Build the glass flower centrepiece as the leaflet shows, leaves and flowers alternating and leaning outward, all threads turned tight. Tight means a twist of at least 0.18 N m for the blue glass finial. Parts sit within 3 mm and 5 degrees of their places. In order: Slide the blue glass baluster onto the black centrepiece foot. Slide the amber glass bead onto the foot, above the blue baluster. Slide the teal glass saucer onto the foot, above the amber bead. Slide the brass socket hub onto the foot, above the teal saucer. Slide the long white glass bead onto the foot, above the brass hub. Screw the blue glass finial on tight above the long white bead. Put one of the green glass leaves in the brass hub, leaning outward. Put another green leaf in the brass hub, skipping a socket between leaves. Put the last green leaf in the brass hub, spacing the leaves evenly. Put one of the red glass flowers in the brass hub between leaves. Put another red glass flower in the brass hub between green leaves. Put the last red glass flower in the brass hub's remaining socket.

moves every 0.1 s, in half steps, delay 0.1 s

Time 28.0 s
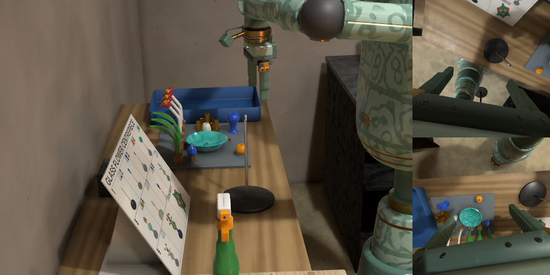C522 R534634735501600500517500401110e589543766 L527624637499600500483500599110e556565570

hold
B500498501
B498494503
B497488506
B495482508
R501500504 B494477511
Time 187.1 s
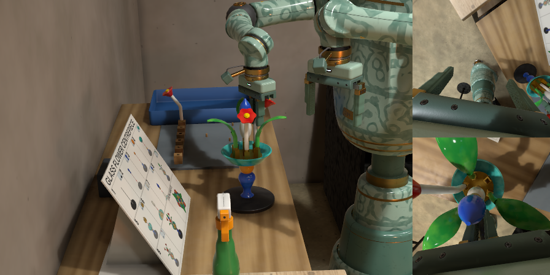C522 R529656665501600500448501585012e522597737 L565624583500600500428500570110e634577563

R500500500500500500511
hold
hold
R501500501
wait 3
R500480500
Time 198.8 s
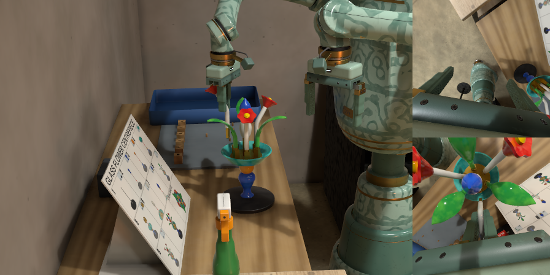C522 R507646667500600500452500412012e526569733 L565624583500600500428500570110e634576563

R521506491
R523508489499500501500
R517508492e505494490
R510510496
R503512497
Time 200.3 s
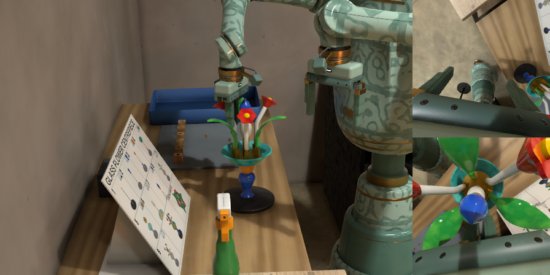C522 R512657664499600500452499412012e526573730 L565624583500600500428500570110e634577563

R501500501500500500500
hold
hold
hold
R501480499
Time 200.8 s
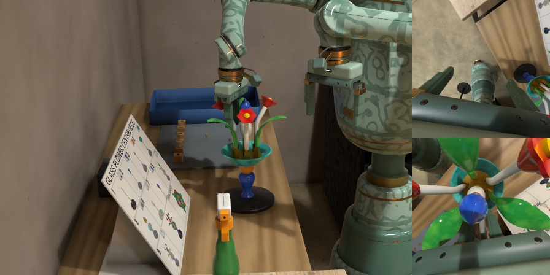C522 R512657664500600500452500412023e526573730 L565624583500600500428500570110e634577563

R501456499
R501422501
R503398503500500500540
R508390512500500500540
R521400525500500500540
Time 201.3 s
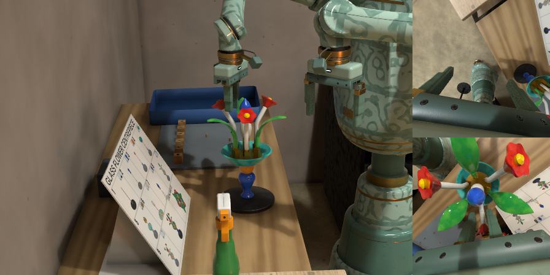C522 R512642664499600500452499412034e527564732 L565624583500600500428500570110e634577563

R541428546500500500540
R559454568501500499536
R566474581
R566484581
R554490562
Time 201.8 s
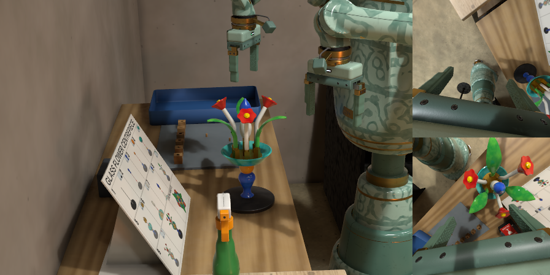C522 R523625678499600499452499412110e531550747 L565624583500600500428500570110e634577563

R536494541
R516498520
hold
R501500501
hold
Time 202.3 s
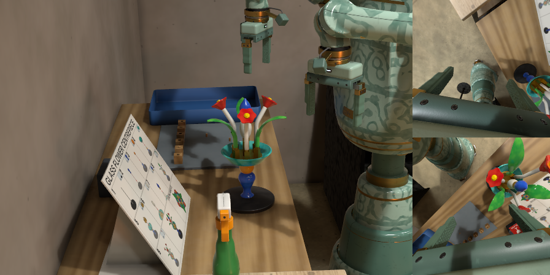C522 R531623687499600500452500412110e533546757 L565624583500600500428500570110e634577563

hold
hold
hold
hold
hold
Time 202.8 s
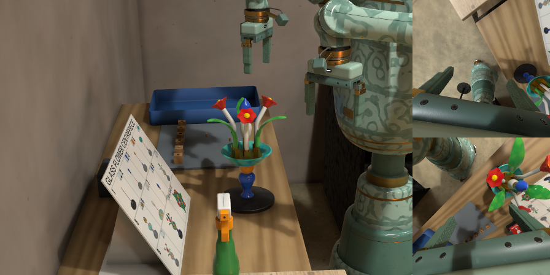C522 R531623687500600500452500412110e533546757 L565624583500600500428500570110e634577563

hold
hold
hold
hold
hold
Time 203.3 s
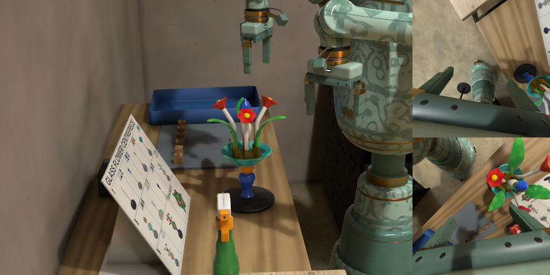C522 R531623687500600500452500412110e533546757 L565624583500600500428500570110e634577563

done
